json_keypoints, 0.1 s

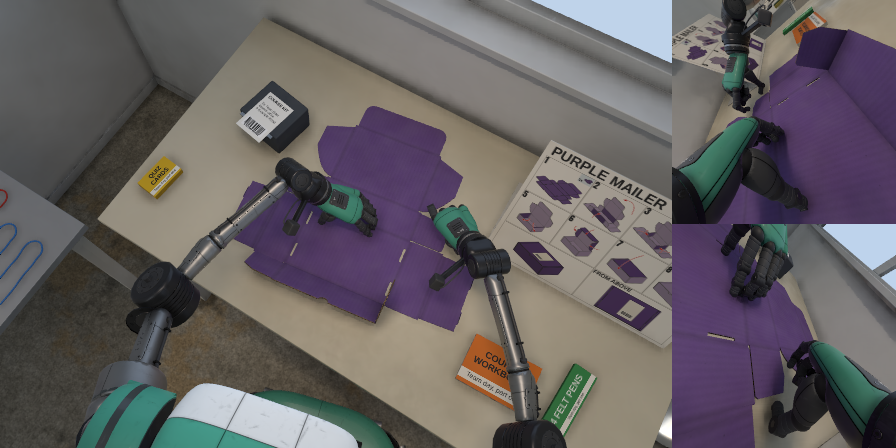R 631 -189 8, 27 -3 -96, 68 71 17, 35, tips 15 12 110, 15 81 112, 6 43 74, -10 40 66, -21 39 60. L 580 28 15, 2 -2 -100, -4 100 -2, 94, tips 15 9 124, 21 -103 125, 5 -97 124, -12 -101 122, -28 -101 104. Base. Camera 149 -84 1197, 34 11 -93, 27 -96 -1
{"right": {"points": [599.0, -185.1, 123.3, 612.6, -208.3, 3.1, 650.0, -168.8, 12.4], "thumb": [15.1, 12.2, 110.4], "index": [14.9, 81.3, 111.7], "middle": [6.2, 43.3, 73.9], "ring": [-9.8, 40.3, 66.1], "little": [-21.1, 38.7, 59.9]}, "left": {"points": [576.8, 30.6, 135.0, 577.2, 85.2, 13.9, 581.8, -28.6, 16.2], "thumb": [15.2, 8.8, 124.0], "index": [20.9, -103.2, 125.1], "middle": [5.3, -96.9, 124.1], "ring": [-12.4, -100.7, 121.7], "little": [-28.2, -100.9, 104.2]}, "base": [0.0, 0.0, 0.000]}

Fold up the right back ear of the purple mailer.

{"right": {"points": [602.2, -184.6, 114.1, 615.6, -207.8, -6.1, 653.0, -168.5, 3.1], "thumb": [15.1, 12.0, 110.4], "index": [15.3, 81.7, 112.0], "middle": [6.3, 43.3, 73.3], "ring": [-9.9, 40.3, 65.5], "little": [-20.8, 38.6, 59.9]}, "left": {"points": [578.7, 31.6, 114.2, 576.9, 89.1, -5.9, 582.0, -26.5, -5.6], "thumb": [15.2, 4.8, 125.0], "index": [20.9, -106.2, 122.1], "middle": [2.3, -104.9, 126.1], "ring": [-12.4, -100.9, 121.6], "little": [-28.2, -101.1, 104.5]}, "base": [0.1, 0.0, 0.000]}
